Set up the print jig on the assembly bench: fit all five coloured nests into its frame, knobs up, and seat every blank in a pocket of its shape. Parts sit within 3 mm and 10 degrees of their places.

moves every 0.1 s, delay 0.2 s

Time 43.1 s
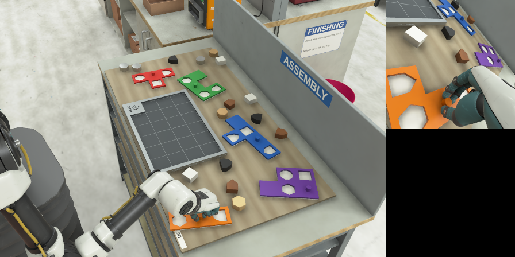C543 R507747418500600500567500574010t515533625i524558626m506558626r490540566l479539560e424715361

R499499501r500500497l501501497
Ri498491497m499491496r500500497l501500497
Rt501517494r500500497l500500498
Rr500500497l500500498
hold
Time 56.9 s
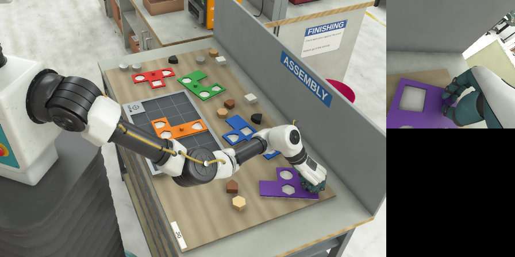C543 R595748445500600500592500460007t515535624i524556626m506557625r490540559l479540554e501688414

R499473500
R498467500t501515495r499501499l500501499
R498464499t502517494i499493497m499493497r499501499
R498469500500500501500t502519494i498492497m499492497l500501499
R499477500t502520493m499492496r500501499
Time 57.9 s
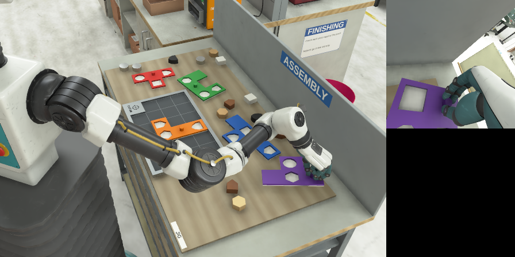C543 R595731445500600500592500460008t515534625i523556625m505557625r490543556l478542551e505680406

R492497503
R485497507500498501500
R472497515500495501500
R461497522501493502500
R449498529501492502500
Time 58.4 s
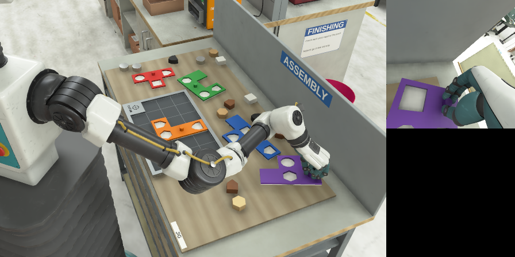C543 R592731447500600500592500461008t515534625i523556625m505557625r490543556l478542551e505681404

R442497533501491502500
R438498535501490503500
R438498536501489503500
R440499536501490503500
R439498537502490503500
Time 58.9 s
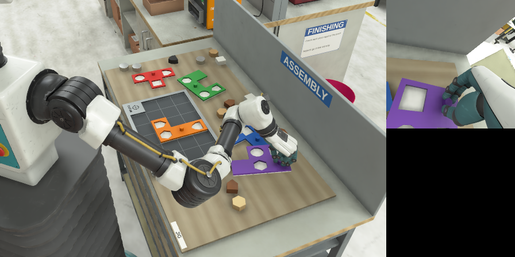C543 R568730461498600501597503475008t515534625i523556625m505557625r490543556l478542551e501684397

R439498536502490503500
R439498536501489502500
R441499535501490502500
R443501534501490502500
R452506528501492502500
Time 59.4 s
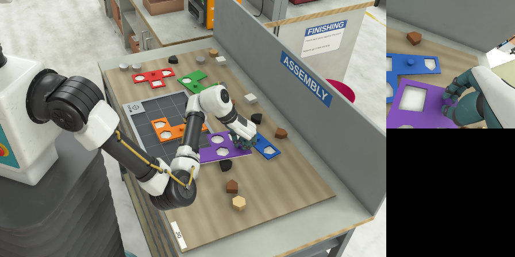C543 R538730478494600502599506492008t515534625i523556625m505557625r490543556l478542551e485703407

R464512521501494502500
R478518513501496502500
R489520506
R496516501t501519493
R498511500
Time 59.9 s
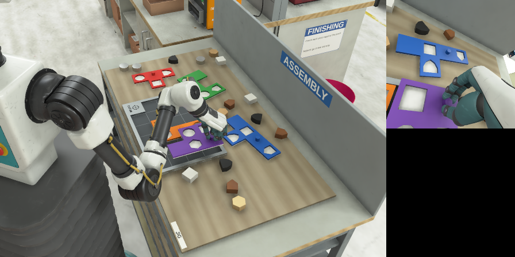C543 R517735491491600503600509505008t515534625i523556625m505557625r490543556l478542551e463714421

hold
hold
hold
R499499500
R499500500500501500500
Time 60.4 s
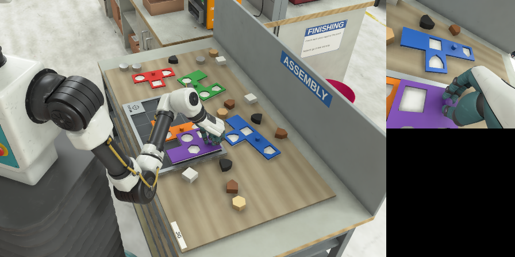C543 R517741491491600503599509505007t514535624i523556625m505558625r490543556l478542551e460715420

R499502500500502500500
R499501500500502500500
R499501500
R499501500
R499503500
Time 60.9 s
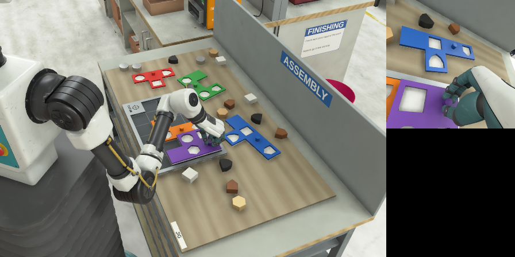C543 R517742491491600503600509503007t514535624i523556625m505558625r490543556l478542551e460715421

R499505500
R499505500
R499504500
hold
hold
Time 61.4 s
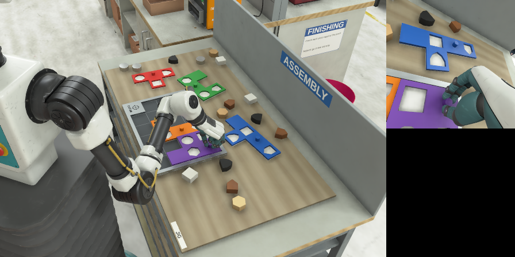C543 R517745491491600503600509503007t514535624i523556625m505558625r490543556l478542551e459715420

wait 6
R500498500
hold
R500498501
R500498501
hold
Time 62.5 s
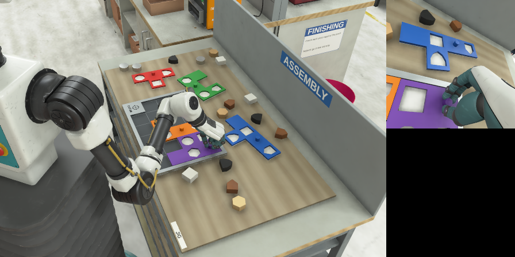C543 R517745491491600503600509503007t514535624i523556625m505558625r490543556l478542551e459715420

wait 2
Rt501510497i499496498m500496498
Rt500499500i500499500m500499500
Rt500498500i500502500m500502500
Rt500496500i500504500m500505500
Rt500495500i500508500m500507500r500499502l500499501
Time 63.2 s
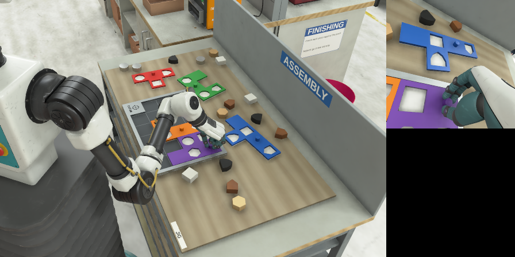C543 R517745492491600503600509503010t514533625i524557626m505558625r490543556l478542551e459715420

R499499500t501496500i500507500r500497503l501497503
Rt501499500i500504500m501502500r500498506l501498505
Rr500499504
R499497500l500500502
R499492500r500500502l500500502
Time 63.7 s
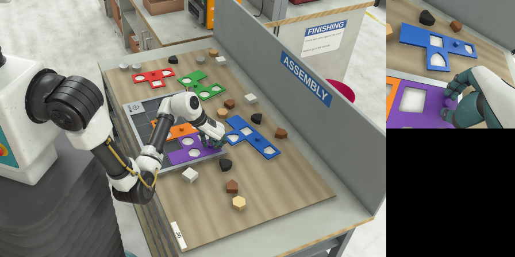C543 R517745492491600503600509503021t514528625i524565625m506564625r490540560l479539555e460715420

R501485501500501500500i500499500r500500502
R504478502499502499500r500500502
R514477504499505499500t500499500i500501500m500501500r500500502l501500502
R527482507499509499500r500500502
R541490511498513498500i500501500r500500502
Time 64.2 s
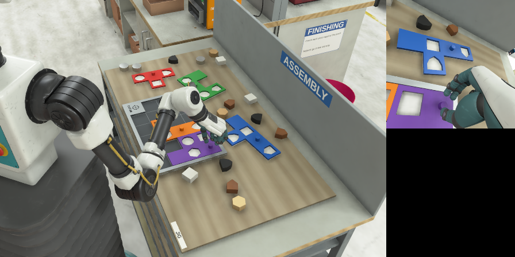C543 R518739492492600503600508501020t515529625i524564625m506564625r490540563l478539557e461715422

R551495514498516497500l500500501
R556498516498518496500r500500501
R556500515498519496500
R552504514499518496500
R545508512499515496500
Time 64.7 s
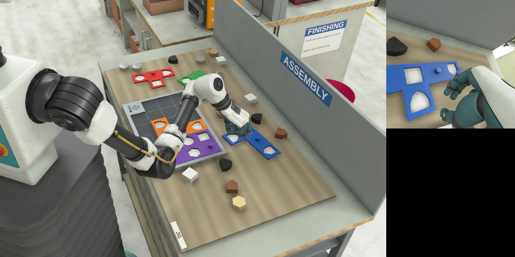C543 R542736498496600501597505476022t514528625i524565625m506565625r490540566l479539559e473707436

R535511509499512497500
R520510505500507498500
R509506502500503498500
hold
hold
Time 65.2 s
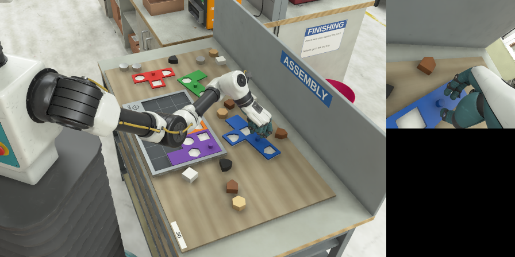C543 R560741503499600500590501457022t514528625i524565625m506565625r490540566l479539559e481693454

hold
hold
R499501500
R499504500
R499509499
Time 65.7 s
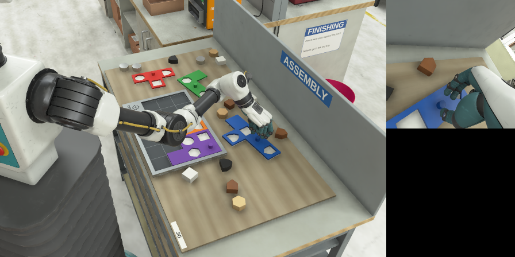C543 R561742503500600500590500456022t514528625i524565625m506565625r490540566l479539559e481692455

R499511499t501506500i500495500m500495500
R499510499
R498506500t500506500i500495500m500495500
R498502500t500501500i500495500m500495500
Ri500495500m500495500
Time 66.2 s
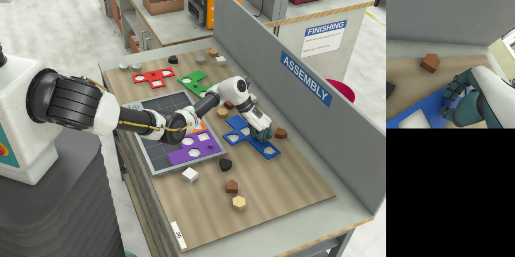C543 R561747503500600500590500456014t515532625i524561625m506561625r490540566l479539559e481692456

Ri500494500m500500499
Rt500507498i500498499m500499499
Rt501515496i499497498m499496498r500500498l500500498
Rt502520493i498495497m499492497r500500497l501500497
Ri498493497r500500497
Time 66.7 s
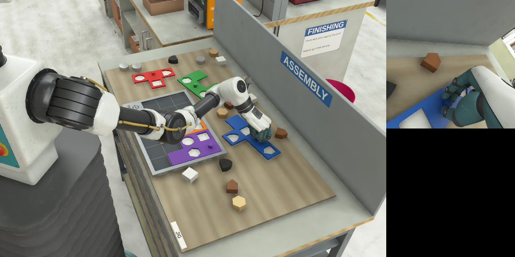C543 R561748503500600500590500456010t515533625i524557626m506559625r490540566l479539559e481692457

Rt502514495r500500497l501501497
Rt501511497i499494498m500493498r500500497
Rr500500497l500500498
Rr500500497l500500498
R499496499t502515495i499493498m500493497l500500498
R499492499t502517494m500492496r500501497l500501498
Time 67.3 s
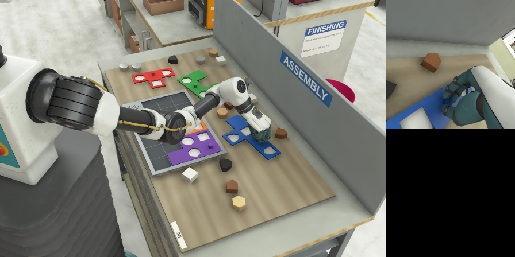C543 R561748503500600500590500456008t515535624i524557625m506558625r490540561l479540555e480692457

R499484499i498492497l500501498
R499474499t501512496i499495498m500494497
R499466499r499501499l500501499
R498464499t501514495
R498469499t501516495i498494498m499493497r500501499
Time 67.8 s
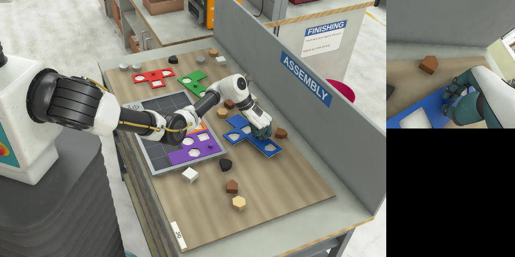C543 R561743503500600499590500456008t515535625i524557625m506558625r490541557l478541552e481692455

R499478500t501518493i498493497m499492496r500502499
R499486500
hold
hold
hold
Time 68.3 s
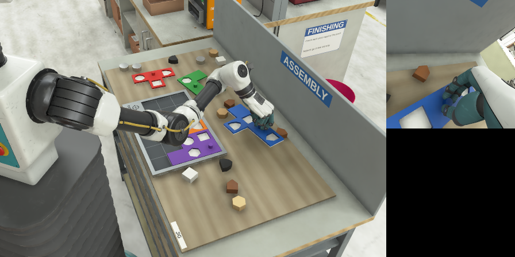C543 R561731503500600500590500456007t515535624i524557625m506558625r490543556l478542551e483691455

R495497499501497500500
R489497499500492500500
R480498499500484500500
R471498499500476500500
R462498499500469500500
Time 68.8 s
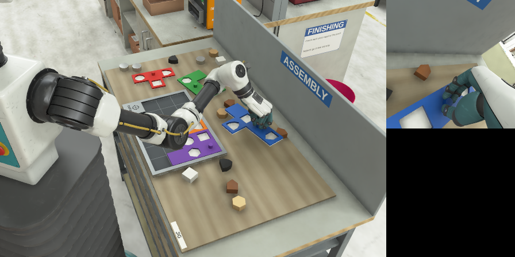C543 R558731503500600499593499463007t515535624i524557625m506558625r490543556l478542551e482693453

R457497499499465500500
R456498499499463500500
R456498499499463500500
R456498499499462501500
R456497500500462501500
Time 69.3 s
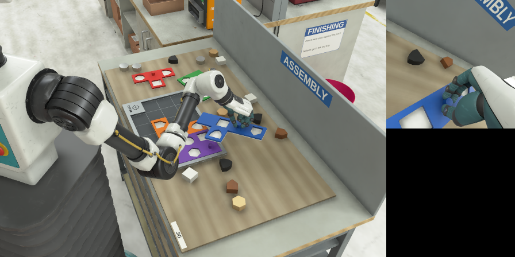C543 R540731503502600498598499517007t515535624i524557625m506558625r490543556l478542551e475706435

R456497500500463501500
R456498500499463501500
R456498500499463501500
R456498500499462501500
R456498500499462501500
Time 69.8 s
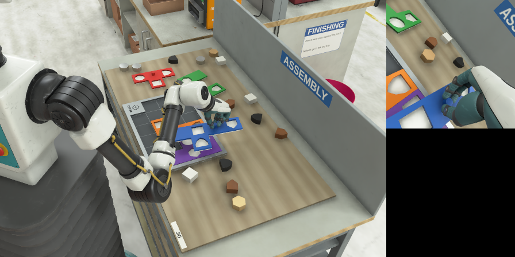C543 R518731502502600498569500573007t515535624i524557625m506558625r490543556l478542551e471711418

R457498501498462501500
R456498501498462501500
R456498501498463502500
R456499500498463502500
R456499501498463502500
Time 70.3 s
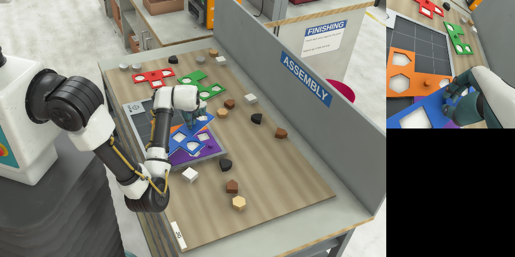C543 R497731502504600497511503599007t515535624i524557625m506558625r490543556l478542551e470712410

R456498501498462502500
R456498501498463502500
R457499501498463501500
R459501501497465501500
R465505501497470501500
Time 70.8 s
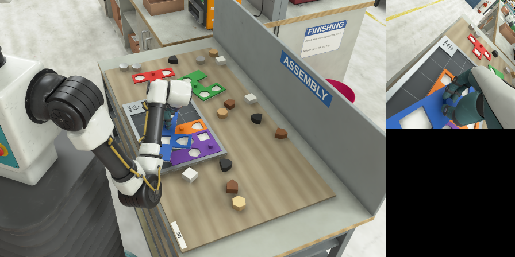C543 R476731502504600497449505586007t515535624i524557625m506558625r490543556l478542551e464714416

R473511501498477501500
R483518501499485501500
R491520500499493501500t500517494m500492497
R496516500
R498510500
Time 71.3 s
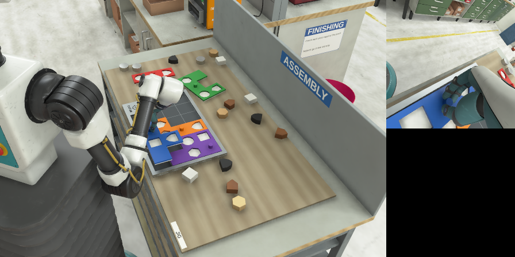C543 R462737502505600496419506558007t515535624i524557625m506558625r490543556l478542551e451717427

hold
R499500500
hold
hold
R499500500500501499500
R498501500
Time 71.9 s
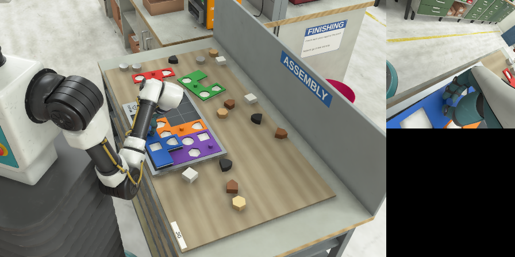C543 R462741502504600495419506558007t514535624i524556625m506559625r490543556l478542551e449717426

R498502500501502498500
R498502500501503498500
R499501499
R499500500
R499503500
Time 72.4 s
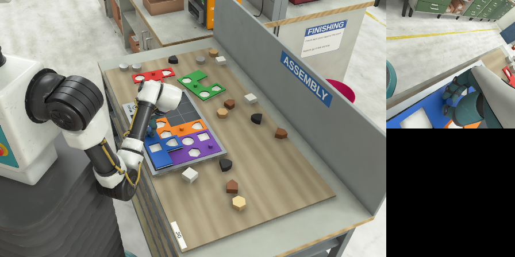C543 R462742502506600496421507560007t514535624i524556625m506559625r490543556l478542551e447718425

R499506500
R499506500
R499504500
hold
hold
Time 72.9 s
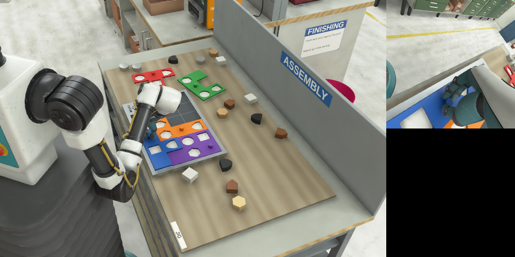C543 R462745502506600496421507561007t514535624i524556625m506559625r490543556l478542551e446718425

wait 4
R500499500
hold
hold
hold
Rt501509497i499496499m500495498
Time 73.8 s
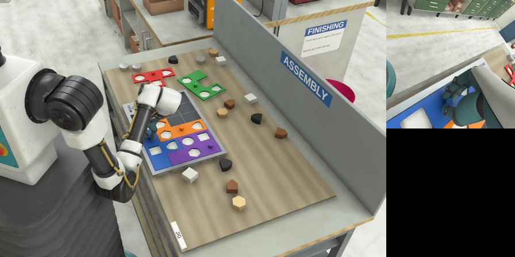C543 R462746502506600497421507561007t514535624i524556625m506559625r490543556l478542551e446718424

Rt500501500i500499500m500499500
Rt500498500i500502500m500502500
Rt500496500i500504500m500505500
R499500499t500496500i500505500m500505500
Rt500497500
Ri500504500
Rm500502500
R498497501
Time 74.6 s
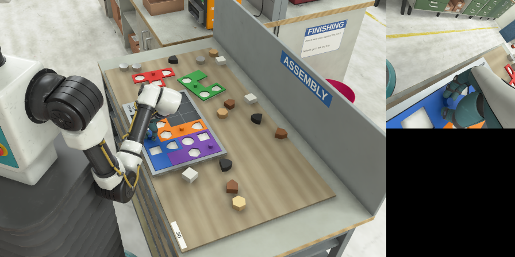C543 R462746502506600496421507561017t514530624i524561624m506563625r490543556l478542551e446718424

R498493501i501502501m500502501
R499486501r500499501l500500501
R499478500i500501500m500499500r500498504l501498503
R500476500t501498500i499501500m501500500r500499503l501498505
R499480500r500498506l500499503
R499488500m500501500r500500504l500500502
